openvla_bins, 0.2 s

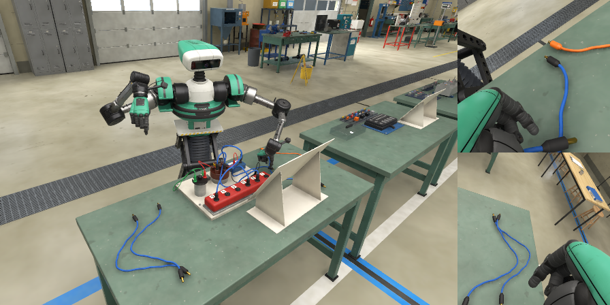R -354 -98 1242, -2 88 47, 16 47 -87, 16, tips 15 25 124, 16 68 125, 6 44 74, -10 40 66, -21 39 60. L 233 65 1689, 17 80 57, 46 45 -77, 15, tips 15 -26 125, 15 -68 125, 6 -44 74, -10 -40 66, -21 -39 60. Base. Camera 917, 4 -88 -48

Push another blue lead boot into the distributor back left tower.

128 128 128 128 128 128 40 128 128 128 128 128 128 128 128 128 128 128 128 128 128 128 130 129 131 128 129 127 41 128 128 128 128 128 128 128 128 128 128 128 128 128 128 128 128 128 128
